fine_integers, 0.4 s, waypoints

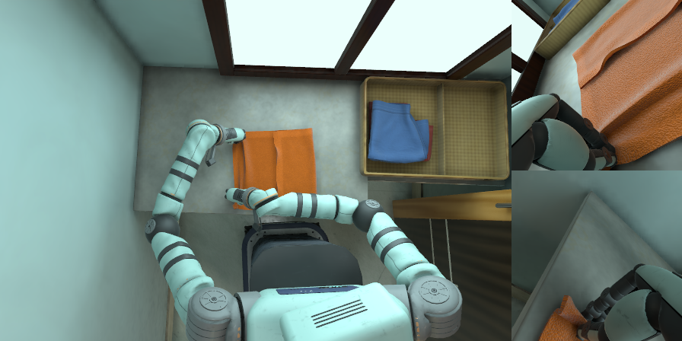R 334 195 755, 0 0 -100, 39 92 0, 1, tips 12 30 105, 18 43 106, 4 44 106. L 524 185 755, 0 0 -100, -27 96 0, 0, tips 14 -32 105, 18 -37 104, 3 -42 105. Base. Camera 280 139 1989, 11 -1 -99, -5 -100 0
33420,19530,75498,6200,30791,-17,51,1236,3015,10491,1815,4261,10567,384,4391,10599,52411,18545,75510,-4338,31112,-37,0,1380,-3188,10479,1751,-3708,10369,288,-4215,10520,0,0,0

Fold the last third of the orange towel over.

33312,19510,75880,6069,30845,48,0,1736,6588,8524,1454,1793,9178,419,2981,9811,52623,18545,75827,-4228,31166,34,0,1729,-6756,8478,1511,-1943,9335,414,-2942,9815,-3,45,1
